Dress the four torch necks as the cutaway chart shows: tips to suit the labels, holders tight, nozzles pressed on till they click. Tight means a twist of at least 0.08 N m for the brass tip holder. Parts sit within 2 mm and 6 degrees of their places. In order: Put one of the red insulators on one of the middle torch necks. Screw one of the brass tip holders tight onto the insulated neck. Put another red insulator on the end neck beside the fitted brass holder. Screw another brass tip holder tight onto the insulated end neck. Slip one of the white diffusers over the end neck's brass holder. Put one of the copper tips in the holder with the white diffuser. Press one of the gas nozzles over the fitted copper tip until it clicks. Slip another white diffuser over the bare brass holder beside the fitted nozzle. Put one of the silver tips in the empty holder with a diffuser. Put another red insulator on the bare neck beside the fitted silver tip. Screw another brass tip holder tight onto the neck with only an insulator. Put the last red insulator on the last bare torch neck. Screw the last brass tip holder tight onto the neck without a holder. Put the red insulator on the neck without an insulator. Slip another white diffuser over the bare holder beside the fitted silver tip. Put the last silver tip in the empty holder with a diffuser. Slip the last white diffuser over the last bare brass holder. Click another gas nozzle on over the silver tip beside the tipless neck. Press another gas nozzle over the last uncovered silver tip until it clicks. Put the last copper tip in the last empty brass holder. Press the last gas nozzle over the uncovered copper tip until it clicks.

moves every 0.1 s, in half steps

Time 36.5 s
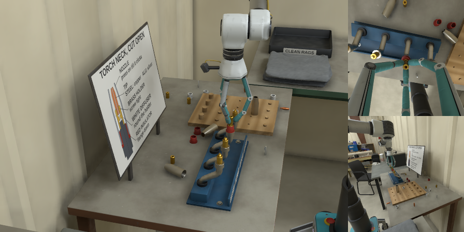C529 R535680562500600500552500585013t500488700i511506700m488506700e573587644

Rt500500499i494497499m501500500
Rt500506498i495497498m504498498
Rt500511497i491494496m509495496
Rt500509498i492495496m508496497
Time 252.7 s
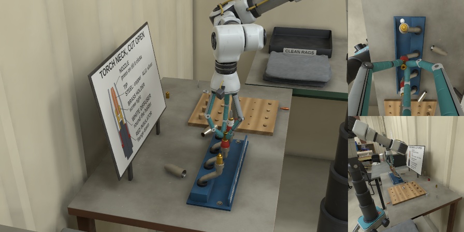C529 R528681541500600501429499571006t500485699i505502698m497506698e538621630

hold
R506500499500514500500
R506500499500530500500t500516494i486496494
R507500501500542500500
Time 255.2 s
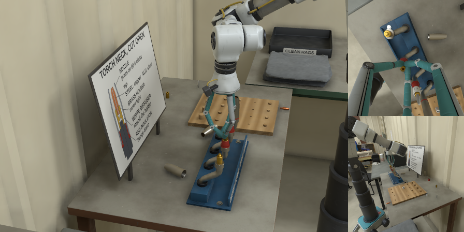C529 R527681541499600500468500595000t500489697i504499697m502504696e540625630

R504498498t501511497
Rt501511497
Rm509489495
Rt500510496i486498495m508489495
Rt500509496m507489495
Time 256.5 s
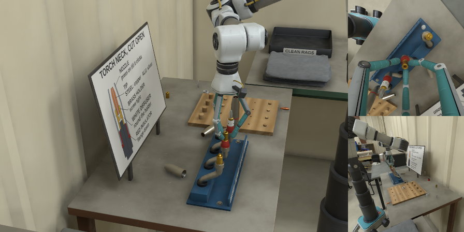C529 R528681541499600500400499508021t500477700i511507700m486508699e536616631

R498498496
R499498498500484500500i496497500
Rt500502500i498498499m501499500
R502498499t500508498i491494496m509495497
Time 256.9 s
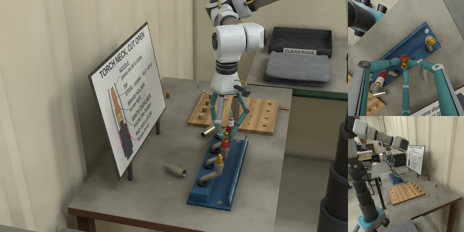C529 R528681540499600500401499489018t500478700i507505700m486508699e535615631

Rt500513496i484490492m516491494
Rt500513495i481488490m517491493
Rm512493495
R504498500500516500500t500510497i484489492
R503496501500538500500i484488492
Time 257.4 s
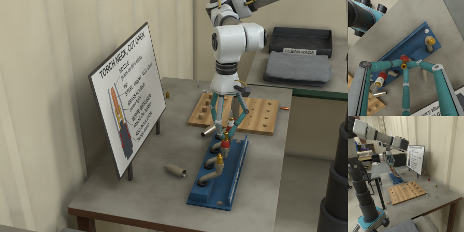C529 R528681540499600500400499491008t500484697i505504699m493504697e535615631

R503496501500558500500
R503498501500570500500e508512503
R504498500500576500500
R504496500500576500500i482489491m508492496
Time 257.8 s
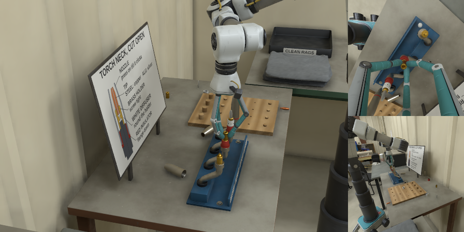C529 R528681541500600500403500524007t500483698i506503699m495505697e536617631

R504498500500562500500
R504498500500540500500i482491491m507490496
hold
hold
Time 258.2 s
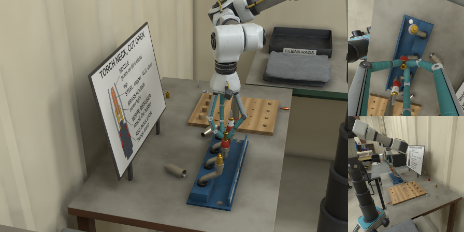C529 R528681541500600500413500549007t500484698i506502698m495506697e537619631

Ri482492492m506489496
hold
Ri481493492m506488496
R506498499501508502500
R506498499501522502500m505487496
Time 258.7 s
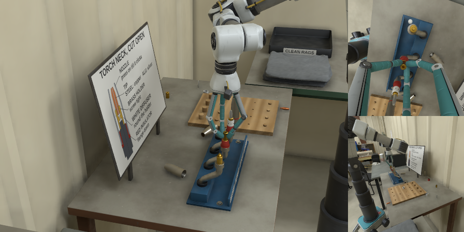C529 R527681541500600500414500551006t500484698i505502698m495505697e537619631

R506498499500536500500
R506498499500544500500
R506498499500538500500i482494492m504486495
hold
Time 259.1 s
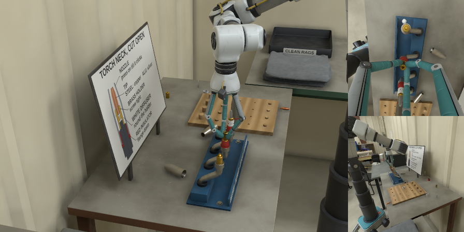C529 R527681541499600500426499567005t500484697i504501698m495505697e538621631

Rt501509497i484495493m505485495
hold
Rt501509497m504484495
hold
hold
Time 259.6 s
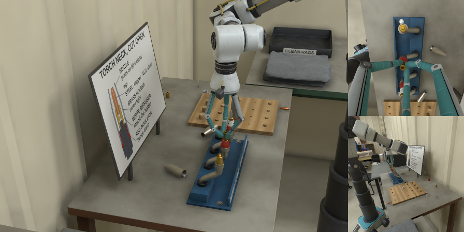C529 R527681541499600500429499571004t500484697i503501698m495505697e539622631

R509498500500508500500t501509497i485496494m504483495
R509498500500522500500
R509498500500536500500
R509498500501544497500e505508502
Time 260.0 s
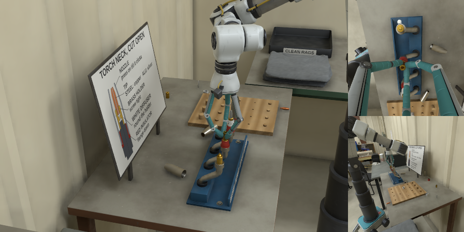C529 R527681541499600500436499577004t500485697i502501698m495505697e539623631

R511498499501538497500t501511497i484495494m506482494
R511498499
hold
R510498497500504500500
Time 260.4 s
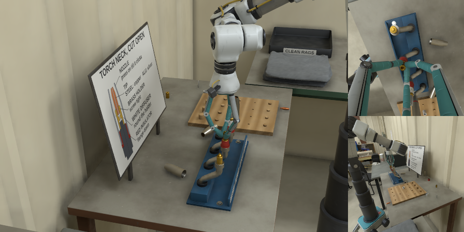C529 R527681541500600500450499586003t500485697i503501698m496505696e539623630

Rt501511497i482497493m505482495
hold
hold
R510500497500504500500
R510500497500514500500
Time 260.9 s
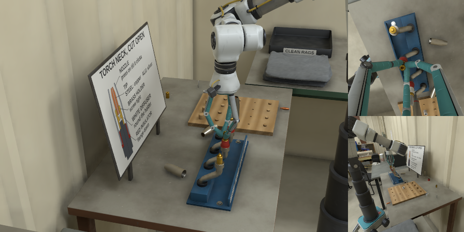C529 R527681541499600500451499587003t500485698i502501698m496505697e540623630

R511500499500524500500
R511500499499530498500t501512496
R511500499499526498500
hold
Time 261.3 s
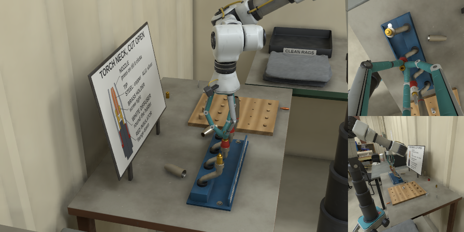C529 R527681541499600500464499593002t500486697i502500698m496505697e540625630

Rt501511497i482498493m506481494
hold
R513500496
hold
R504498498500500500500t501510497i481498493
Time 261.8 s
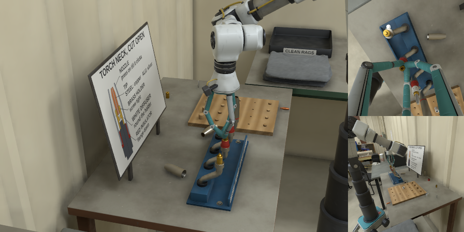C529 R527681541499600500467500594000t500487697i502500698m497504696e541625630

hold
hold
R508498498t501510497i484492492m512492495
Rt501510497i484492492
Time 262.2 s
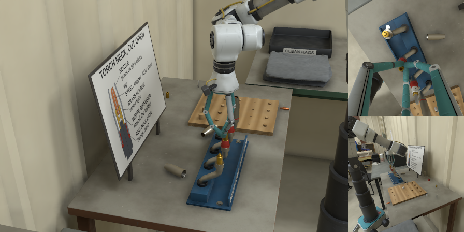C529 R526681541499600500467500595000t500489697i500498698m497502696e541625630

R504498498500500500500t501510497m512492495
Ri482494492
Rt500507497i482494492m509492495
Ri485493493
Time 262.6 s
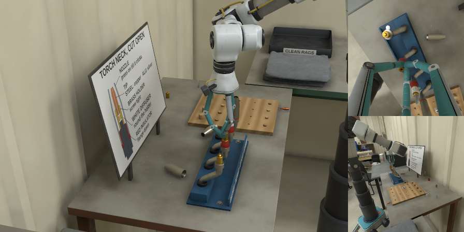C529 R526681541499600500468500595000t500490697i500496698m499502696e541625630

Rm508492495
R510498497502466499500t500505498i490495494m505494496
R516500496502418499500t500498500i503502499m495500500
R521500496502374499500t500491502i516509502m485506503
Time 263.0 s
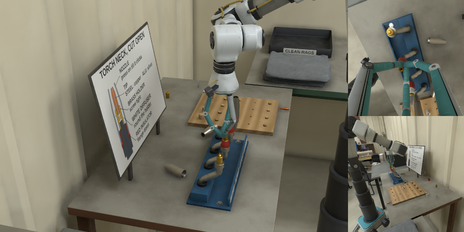C529 R526681541499600500448499585000t500489696i502497697m498503696e540624630

R521500496501348497500t500489502i515508503m485505504e479456513
R520500499501336497500t500495502i506504502m493501503e478452513
R508496498500334500500t500496500i500501500m497501500e477450512
R503498496502366499500t500504499i491497497m507497497
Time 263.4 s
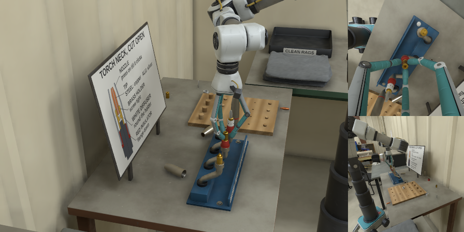C529 R528681541499600500401499516019t500480698i512504699m486507699e537617631

R498498496502414499500t500499500i499501500m501501500
R498498496t500500501i502503501m500501501
Rt500500501i502503501m499501502
Rm502499501
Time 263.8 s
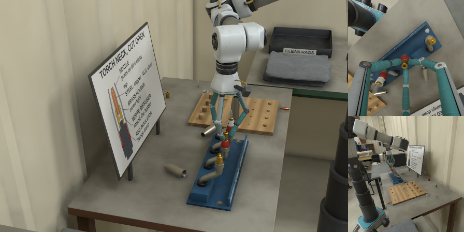C529 R528681541499600501401500489018t500481699i512506699m488507699e535615631

Rt500503500
Rt500503500m504498500
Rt500498500m504498500
Rt500498500i499501500m505498500
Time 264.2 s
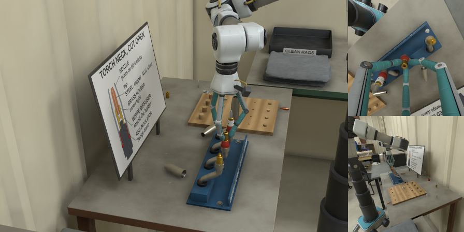C529 R528681541499600501401500489015t500481699i512506699m491505700e535614631

Rt500501500i497499499m503499499
Rt500508498i491495497m508495496
Rt500513496i486492494m514492493
R503496496t500507498i494496498m509495496
Rt500508498i494496498m509493496
Rt500510498i492494497m511491495
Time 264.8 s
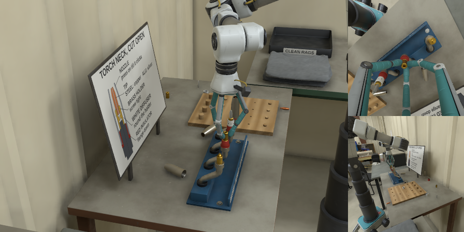C529 R528681541500600501401500489008t500484699i507504698m494504699e535614631

Rt500510497
Rt500511496i490493495m513491494
Rt500513496i488493495m515490493
R501498497500504500500t500514495i487491493m517488491
R501498497498526501500i487491494m517488492
R502498499498548501500
R502498499498566501500m516488492
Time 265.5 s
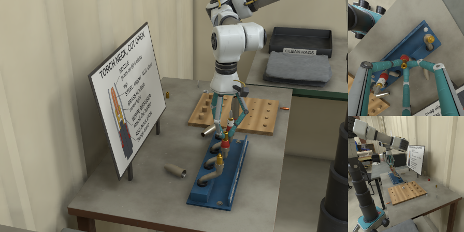C529 R528681541500600500400500499007t500484698i506504698m495504699e535615631

R502498499500574500500
R503498496500576500500i486493494m513487493
R503496496500572500500
R502496495501552502500m510486493
